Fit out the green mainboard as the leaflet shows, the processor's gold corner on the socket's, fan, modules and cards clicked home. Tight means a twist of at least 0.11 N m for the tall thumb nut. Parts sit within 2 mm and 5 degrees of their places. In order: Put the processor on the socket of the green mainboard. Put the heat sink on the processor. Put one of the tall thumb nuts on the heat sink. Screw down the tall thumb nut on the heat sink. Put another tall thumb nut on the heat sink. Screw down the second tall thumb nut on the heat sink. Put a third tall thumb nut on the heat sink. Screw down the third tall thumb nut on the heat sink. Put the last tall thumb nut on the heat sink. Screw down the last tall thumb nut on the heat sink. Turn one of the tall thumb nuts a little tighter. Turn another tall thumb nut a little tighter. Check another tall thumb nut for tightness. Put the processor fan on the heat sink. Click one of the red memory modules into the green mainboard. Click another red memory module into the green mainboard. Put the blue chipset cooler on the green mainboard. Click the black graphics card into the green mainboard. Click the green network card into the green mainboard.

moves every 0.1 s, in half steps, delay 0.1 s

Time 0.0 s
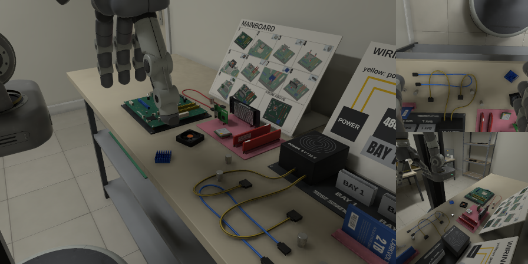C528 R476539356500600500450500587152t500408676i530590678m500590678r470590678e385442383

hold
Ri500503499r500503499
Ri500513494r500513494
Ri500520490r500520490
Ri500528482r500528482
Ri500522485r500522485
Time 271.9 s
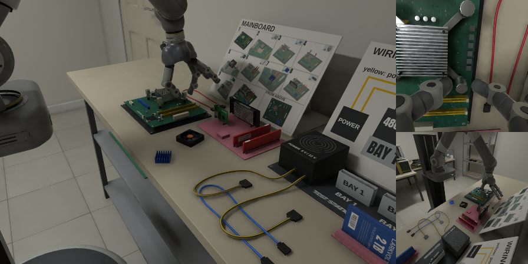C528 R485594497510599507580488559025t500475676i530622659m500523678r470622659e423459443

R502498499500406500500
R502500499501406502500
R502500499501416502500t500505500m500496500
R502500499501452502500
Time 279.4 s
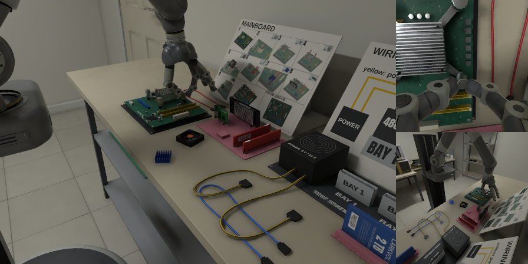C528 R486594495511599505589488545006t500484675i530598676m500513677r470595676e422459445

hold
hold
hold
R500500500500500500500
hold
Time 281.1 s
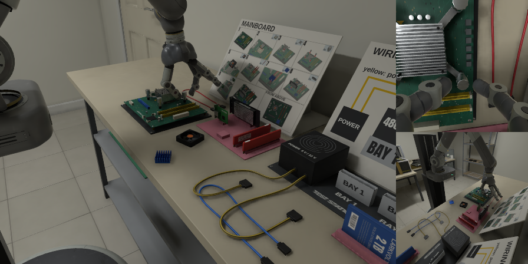C528 R486594495511599505589488545032t500472675i530621661m500527679r470618662e421459445

Rt500502500i500505496m500497499
Rm500496499
hold
hold
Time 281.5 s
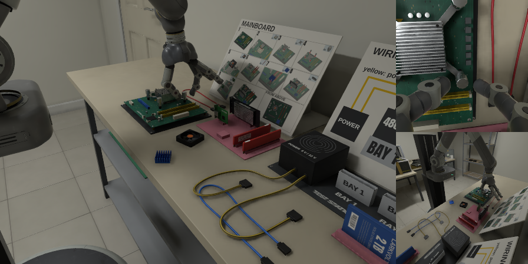C528 R486594495511599505589488545030t500472676i530622659m500526678r470624657e422459445

Rt500501500
Rt500502500m500499500
R498496501
R498474505502498499500m500499500
R493450509502500499500
R475442494500514500500
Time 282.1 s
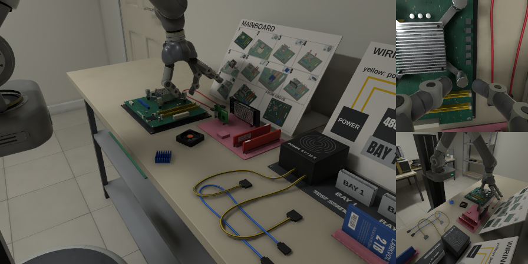C528 R486592495511599505588488545027t500474676i530623658m500524678r470624657e421458444

R453448476500530500500
R430470459500544500500
R416494449501552502500
R429524457499544503500
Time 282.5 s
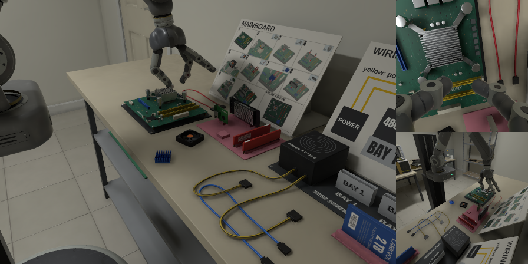C528 R476581491513599504596487525026t500474676i530623658m500524678r470625657e410450437

R456548471498528501500
R479558488498514501500
R492552496t500503500i500501499m500497500
R499530498t500504500m500495500
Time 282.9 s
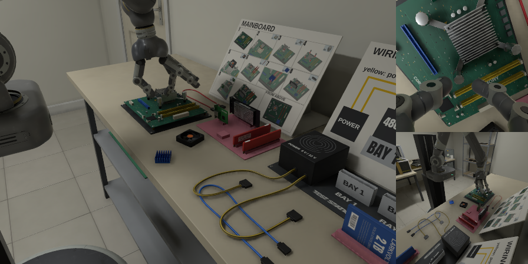C528 R465590484513599501599487501026t500474676i530623658m500524678r470625657e405449438

Rt500504500
R500500500500500500500t500504500i500502498m500495500
Rt500504500m500495500
Rt500504500m500495500
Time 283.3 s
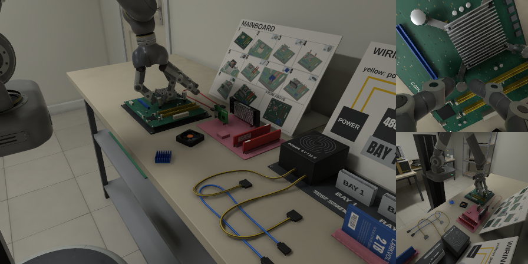C528 R465593484512599500599488501017t500478676i530622659m500519678r470625657e407451440

Rt500499500m500495500
Rt500504499m500494498
Rt500515494i500499500m500478489r500495505
Rt500526488i500496503m500464479r500493506
Rt500529485i500493506m500459474r500493506
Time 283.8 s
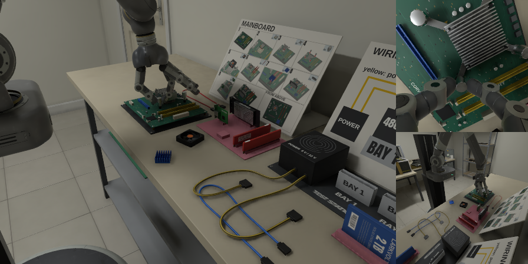C528 R465594484512599500599488501011t500480676i530621660m500515678r470624657e407451441

Ri500494505m500459475r500492506
R500498500500502500500i500495503r500492506
R500498500500518500500i500495503r500492506
R501498502500538500500i500497502r500492505
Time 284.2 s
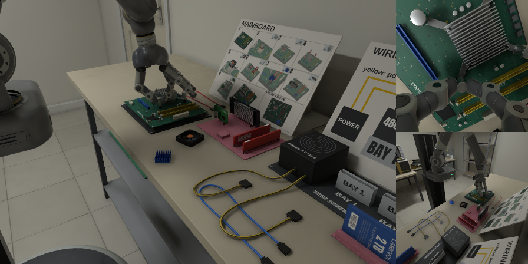C528 R465594484512599500599488501009t500482675i530611668m500514677r470615665e407451441

R501498502500546500500r500492505
R501498502500548500500r500493504
R501498502500548500500i500503498r500492504
R501498502499548498500
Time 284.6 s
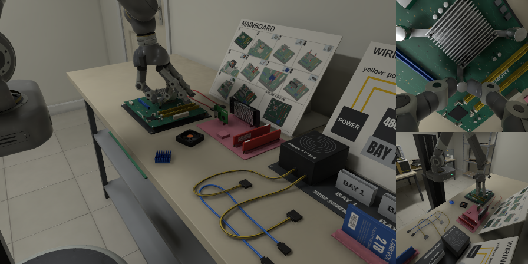C528 R465594484511599496594488469008t500482675i530605672m500514677r470605671e405452444

R503498503501548497500r500494503
R504496505502548499500r500494503
R506496504500548500500
R506498506499548498500
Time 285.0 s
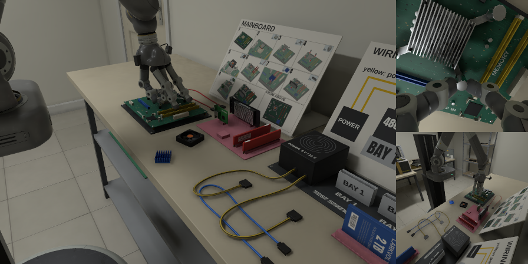C528 R464594483509599492577488437007t500483675i530605672m500514677r470598675e403454448

R506498506501548497500
R508496505502546499500
R511496507502528499500
R513496506499510498500
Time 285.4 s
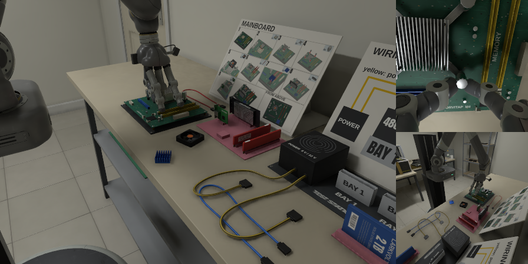C528 R463594483505599489549488414005t500483674i530605672m500512677r470595676e401456452

hold
hold
R502500499500500500500
hold
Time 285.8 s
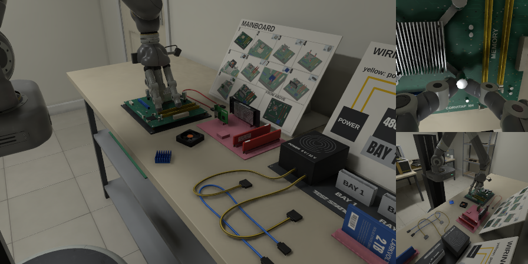C528 R463594483505599488545487412005t500483674i530605672m500512677r470595676e401456453

hold
hold
hold
Rt500522489i500504497m500469480
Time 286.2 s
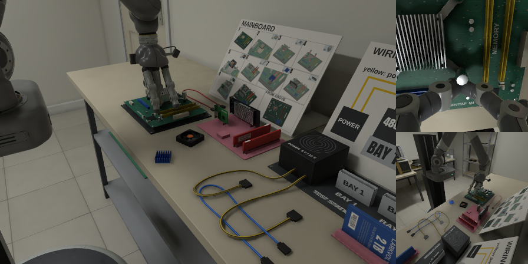C528 R462594483504599488545487411000t500488672i530605672m500505674r470595676e401456453

Rt500514494i500505496m500479488r500507496
Rt500497500i500514490m500502499r500517491
Rt500486503m500518504r500521487
R513498506t500484503i500520484m500521504r500520487
Rt500484503i500511490m500520504r500514489
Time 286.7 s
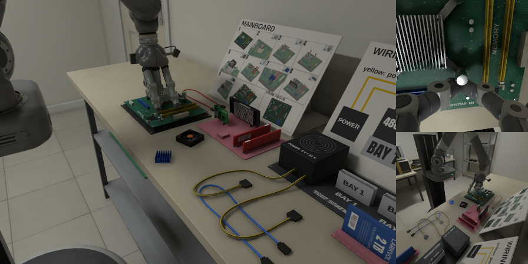C528 R462594483504599488545487411002t500485673i530613667m500510675r470609669e401456453

Rt500491502i500505496m500510502r500510492
Rt500498500i500504496m500502500
R500500500502492499500t500502500m500497500r500505496
R505498502502458499500i500503497r500502498
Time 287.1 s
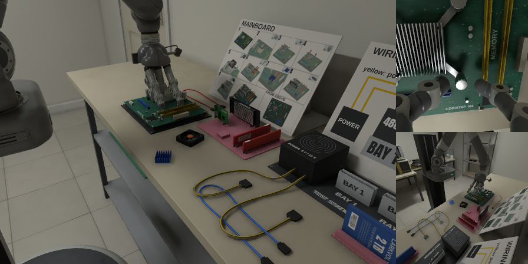C528 R464594483505599488545487411033t500471676i530622660m500528679r470622659e401456453

R508496504502422499500i500501499
R505496502502408499500t500502500m500498500
R501498497500406500500
R499500496500406500500
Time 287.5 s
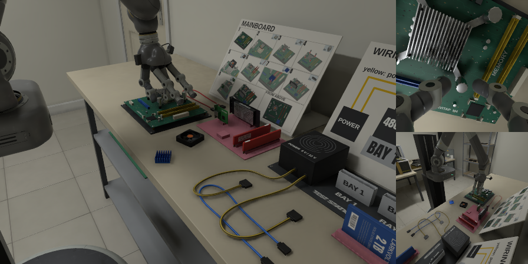C528 R465594484510599493582488444028t500473676i530625657m500524679r470624657e404454447

R499498498502412499500t500504500m500495500
R502498499500448500500t500505500m500494500
R500500500500484500500t500505500m500494500
Rt500505500m500494500
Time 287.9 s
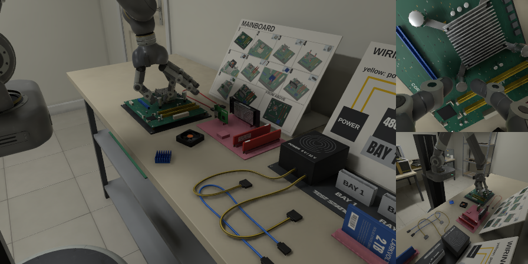C528 R465593484512599500599488501021t500476676i530625657m500520679r470624657e407451441

Rt500505500m500494500
Rt500505500m500494499
Rt500505498i500499501m500491496
Rt500515493i500494505m500475487r500495504
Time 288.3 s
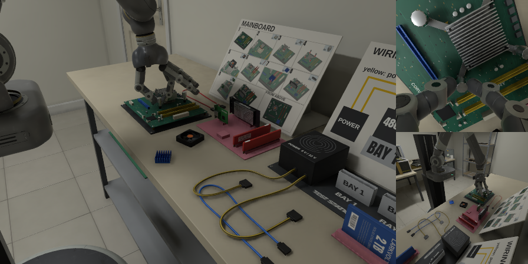C528 R465593484512599500599488502012t500481676i530625657m500516679r470624657e407451440

Rt500525487i500493506m500461477r500493506
Rt500528485i500492506m500457473r500493506
Ri500492506r500492506
Ri500492506r500492506
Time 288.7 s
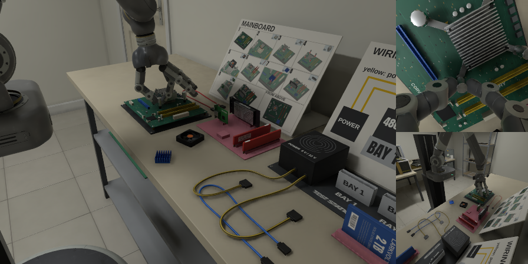C528 R465594484512599500599488501008t500482675i530617663m500514678r470618663e407451441

Rt500527486i500492505r500492506
Ri500492505r500492505
Ri500492505r500492505
Ri500492505r500493504
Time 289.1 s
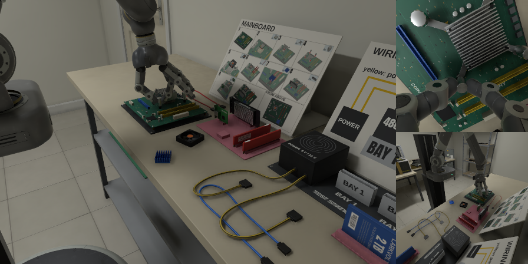C528 R465594484512599500599488501008t500483675i530608669m500514678r470608670e407451441

Ri500492505r500492504
R502496499500504500500i500492504
R502496499500520500500i500494503r500494503
R500498500500538500500i500496502r500494503
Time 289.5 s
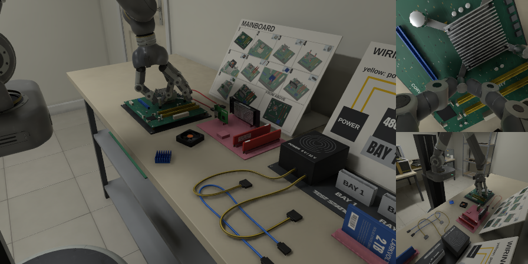C528 R465594484512599500599488498008t500482675i530598675m500514678r470600674e407451441

R500498500500548500500
R500496500500548500500
R501496502500548500500
R503498501500548500500
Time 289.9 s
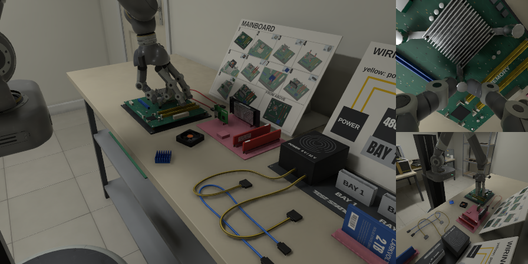C528 R465594484511599496593488464008t500483675i530596676m500514678r470595676e405452444

R503498501499548498500
R504496505499548498500
R504498505502548499500
R506498504502548499500
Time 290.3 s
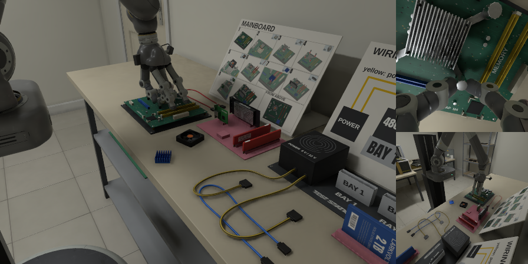C528 R464594483509599491573488433007t500483675i530596676m500513677r470595676e403454449

R508496505499548498500
R509496507499544498500
R511496507501526497500
Ri500499500m500461476
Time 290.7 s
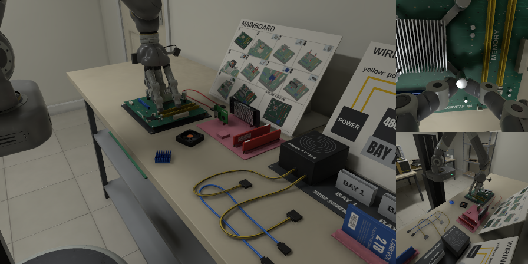C528 R463594483505599488547487412005t500483675i530596676m500512677r470595676e401456452

R513496506502502499500m500460475
hold
hold
R502500499500500500500
